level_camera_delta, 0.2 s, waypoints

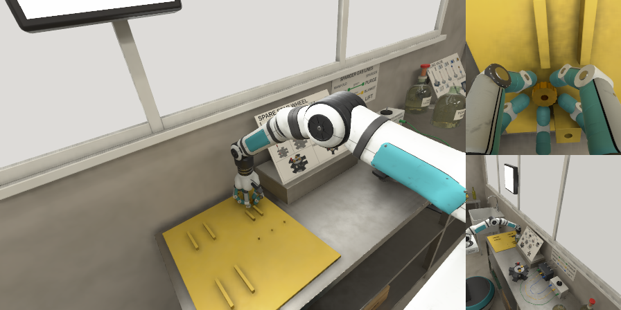R -35 642 757, -3 100 4, -88 -4 47, 38, tips 0 -26 147, 25 -8 146, 16 22 146, -16 22 146, -25 -8 146. Base. Camera 1489, -8 48 87, 99 16 0

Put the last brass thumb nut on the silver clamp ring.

R500501500500500500501t500499500i500500500m500499500r500500500l500500499 B500500500
